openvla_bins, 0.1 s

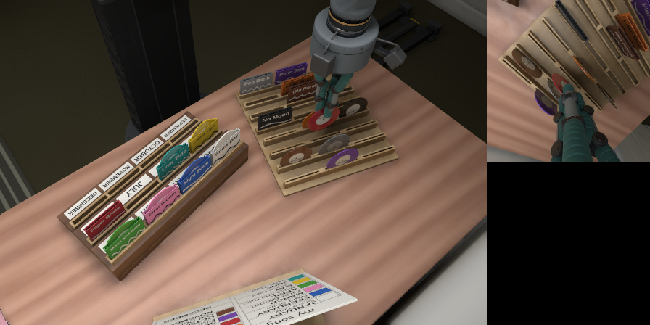R 159 -107 825, -1 54 84, -38 -78 50, 6. Base. Camera 764, 0 -54 -84

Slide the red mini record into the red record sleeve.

112 132 119 127 126 124 8 128 128 128
